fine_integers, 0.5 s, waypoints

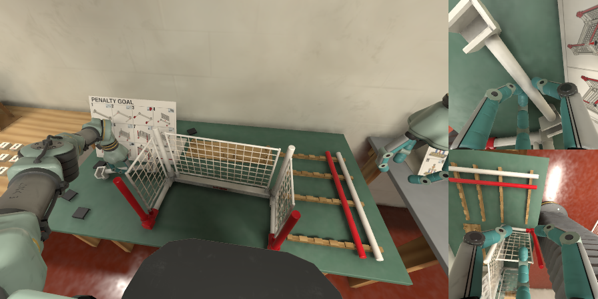R 405 -330 400, -1 0 -100, -90 43 1, 44, tips 0 -30 146, 26 15 146, -26 15 147. L 556 526 43, 0 0 -100, 97 22 0, 13, tips 0 24 147, 3 -7 146, -10 -6 143. Base. Head 8 46. Camera 106 11 715, 68 10 -72, 14 -99 0
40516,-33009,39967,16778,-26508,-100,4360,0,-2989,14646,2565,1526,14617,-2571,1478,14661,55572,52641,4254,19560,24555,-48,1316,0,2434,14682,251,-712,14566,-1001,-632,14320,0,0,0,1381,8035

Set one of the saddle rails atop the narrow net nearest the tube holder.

40531,-32977,39970,16777,-26508,-111,4325,0,-2987,14650,2565,1534,14612,-2582,1478,14667,55270,51585,13030,20964,23404,-57,0,0,930,14080,-649,788,13666,-401,-32,13920,6,6,4,1372,8035
